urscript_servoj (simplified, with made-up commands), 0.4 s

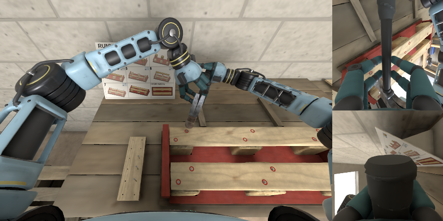R joints 79 52 -91 77 10 44 -106, 627 -128 190, 38 92 3, -3 4 -100, 1, tips 19 13 132, 19 30 141, -19 20 141, -19 -19 141. L joints 93 11 -78 78 -65 78 -46, 438 -119 188, -23 -52 -82, -32 -75 57, 13, tips 19 12 130, 19 -17 130, -19 -17 131, -19 12 130. Torso joints 606. Base. Head 0 50. Camera 132 -2 489, 63 0 -77, 0 -100 0
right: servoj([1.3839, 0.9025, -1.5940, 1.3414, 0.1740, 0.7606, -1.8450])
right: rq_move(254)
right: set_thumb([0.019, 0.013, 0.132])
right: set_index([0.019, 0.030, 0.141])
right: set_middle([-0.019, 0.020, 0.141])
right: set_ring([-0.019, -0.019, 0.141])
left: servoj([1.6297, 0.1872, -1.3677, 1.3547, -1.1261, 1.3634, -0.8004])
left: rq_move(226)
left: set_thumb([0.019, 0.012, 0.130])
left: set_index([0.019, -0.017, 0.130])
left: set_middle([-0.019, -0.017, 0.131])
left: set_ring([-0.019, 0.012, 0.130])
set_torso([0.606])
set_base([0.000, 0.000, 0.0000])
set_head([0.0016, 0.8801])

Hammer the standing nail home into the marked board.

right: servoj([1.3919, 0.9031, -1.6041, 1.3432, 0.1700, 0.7588, -1.8222])
right: rq_move(0)
right: set_thumb([0.019, -0.065, 0.132])
right: set_index([0.019, 0.066, 0.131])
right: set_middle([-0.019, 0.063, 0.132])
right: set_ring([-0.019, -0.065, 0.132])
left: servoj([1.6330, 0.1898, -1.3661, 1.3579, -1.1247, 1.3639, -0.7952])
left: rq_move(255)
left: set_thumb([0.019, -0.011, 0.117])
left: set_index([0.019, 0.018, 0.109])
left: set_middle([-0.019, 0.021, 0.107])
left: set_ring([-0.019, -0.021, 0.108])
set_base([0.000, 0.000, -0.0002])
set_head([0.0004, 0.8805])
